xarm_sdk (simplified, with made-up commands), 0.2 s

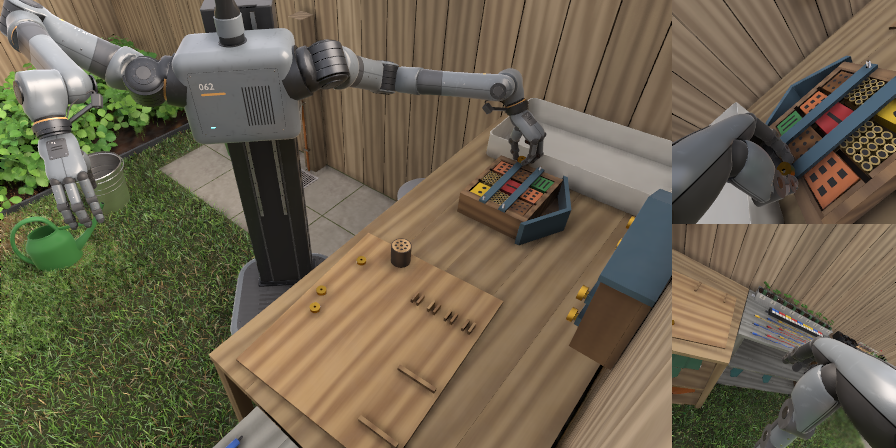R 451 -260 354, 0 1 -100, 94 34 1, 96, tips 17 -13 122, 29 106 123, 6 107 125, -18 107 121. L 57 773 98, 0 -1 -100, -76 -65 1, 15, tips 17 -30 123, 25 -61 124, 6 -63 125, -13 -41 58. Base. Camera 1196 232 946, -73 -1 -68, 3 100 -5
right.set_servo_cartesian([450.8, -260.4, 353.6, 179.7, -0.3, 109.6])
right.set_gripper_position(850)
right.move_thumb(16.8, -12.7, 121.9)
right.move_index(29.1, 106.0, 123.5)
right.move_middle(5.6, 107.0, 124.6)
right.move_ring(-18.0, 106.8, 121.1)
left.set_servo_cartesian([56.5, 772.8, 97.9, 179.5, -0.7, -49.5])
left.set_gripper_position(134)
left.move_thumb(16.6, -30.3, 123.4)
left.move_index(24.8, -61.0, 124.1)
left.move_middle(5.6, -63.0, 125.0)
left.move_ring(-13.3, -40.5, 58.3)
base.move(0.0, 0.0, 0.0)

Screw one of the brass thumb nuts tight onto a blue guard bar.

right.set_servo_cartesian([451.4, -259.9, 353.5, 179.7, -0.3, 109.6])
left.set_servo_cartesian([55.7, 772.3, 96.8, 180.0, -1.2, -76.0])
left.set_gripper_position(4)
left.move_thumb(19.5, -55.3, 114.4)
left.move_index(23.9, -48.9, 119.6)
left.move_middle(5.6, -48.1, 119.0)
left.move_ring(-13.3, -41.3, 57.5)
